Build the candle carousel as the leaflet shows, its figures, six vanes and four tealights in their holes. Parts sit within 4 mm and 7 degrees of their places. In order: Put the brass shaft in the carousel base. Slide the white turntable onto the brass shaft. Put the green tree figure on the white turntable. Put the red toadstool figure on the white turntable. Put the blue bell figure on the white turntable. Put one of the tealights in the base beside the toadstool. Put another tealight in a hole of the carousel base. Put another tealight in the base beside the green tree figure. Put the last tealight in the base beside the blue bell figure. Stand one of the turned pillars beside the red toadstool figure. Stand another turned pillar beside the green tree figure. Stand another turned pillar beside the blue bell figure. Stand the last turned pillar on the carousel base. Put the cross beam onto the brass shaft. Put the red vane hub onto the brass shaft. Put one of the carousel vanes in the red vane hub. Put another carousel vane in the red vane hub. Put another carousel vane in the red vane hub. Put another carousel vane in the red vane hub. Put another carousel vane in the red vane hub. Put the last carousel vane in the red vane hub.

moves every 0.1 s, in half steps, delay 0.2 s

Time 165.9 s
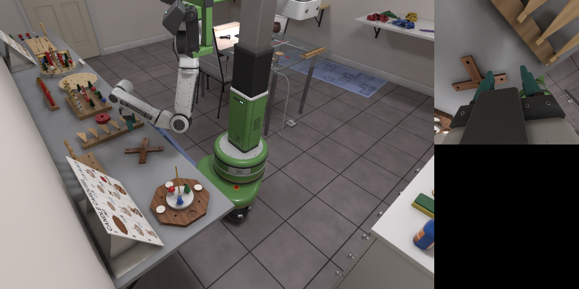C541 R380724536498600500492500600058e452694505

R453502577e424472481
R445504583500502500500e408458478
R438506596e395452496
R432508609e400456529
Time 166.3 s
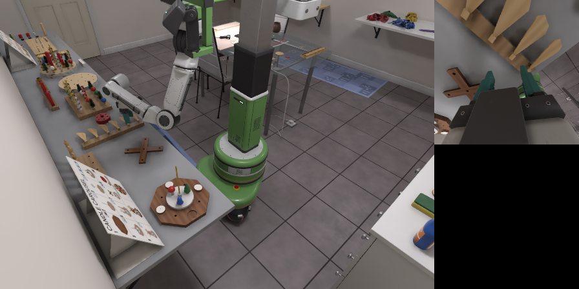C541 R372724552500600500495500600058e434690506

R430508615e413462556
R430512613
R430516609
R436518596
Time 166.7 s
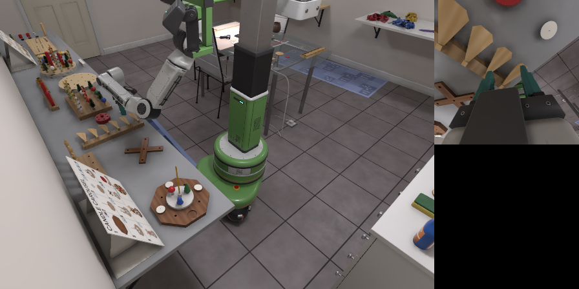C541 R360725574501600499495501600058e411680514

R447520579
R459522556
R471524533
R479520516
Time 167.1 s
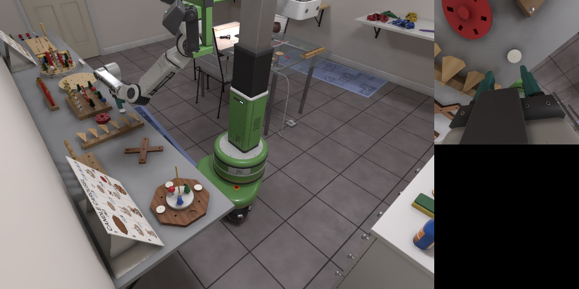C541 R349728594501600499495501600058e398671532

R486514505
R490510503
R494508501
hold
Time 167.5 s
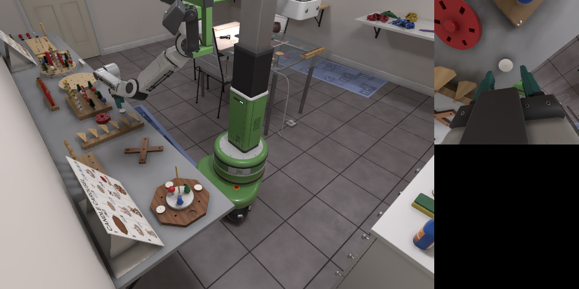C541 R346731599500600499495501600058e396669537

hold
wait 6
R494508501
hold
hold
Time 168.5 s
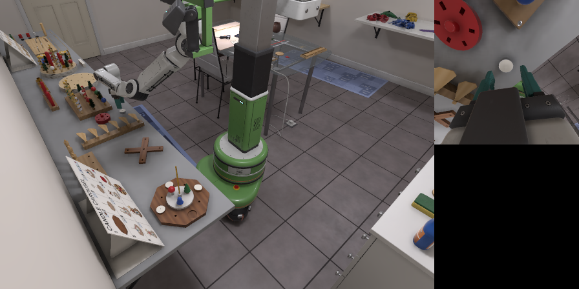C541 R346732599500600500495500600058e396670536

hold
R496512500
R498522500
R498534500
R498542500
